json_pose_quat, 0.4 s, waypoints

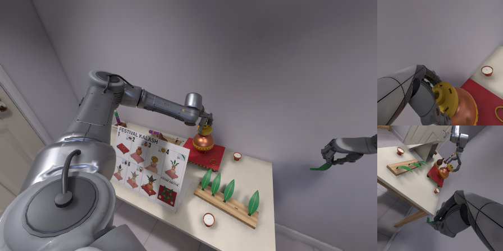R 820 -156 949, 25 3 -97, -9 100 1, 0, tips 17 43 134, 25 56 134, 6 59 134, -11 55 132. L 720 404 929, 2 4 -100, -100 -4 -2, 80, tips 11 -2 134, 25 -97 136, 7 -100 135, -11 -93 131. Base. Head 38 34. Camera 127 56 1410, 65 51 -56, 62 -79 0
{"right": {"position": [0.820, -0.156, 0.949], "rotation": [0.125, -0.043, 0.991, 0.009], "gripper": 0.000, "thumb": [0.017, 0.043, 0.134], "index": [0.025, 0.056, 0.134], "middle": [0.006, 0.059, 0.134], "ring": [-0.011, 0.055, 0.132]}, "left": {"position": [0.720, 0.404, 0.929], "rotation": [0.020, -0.723, 0.691, 0.004], "gripper": 0.080, "thumb": [0.011, -0.002, 0.134], "index": [0.025, -0.097, 0.136], "middle": [0.007, -0.100, 0.135], "ring": [-0.011, -0.093, 0.131]}, "base": [0.000, 0.000, 0.000], "head": [0.667, 0.590]}

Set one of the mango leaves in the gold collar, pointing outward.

{"right": {"thumb": [0.019, 0.052, 0.131], "index": [0.023, 0.048, 0.130], "middle": [0.007, 0.055, 0.133]}, "left": {"gripper": 0.091, "thumb": [0.009, 0.004, 0.133], "index": [0.026, -0.105, 0.136], "middle": [0.007, -0.107, 0.135], "ring": [-0.011, -0.101, 0.131]}}
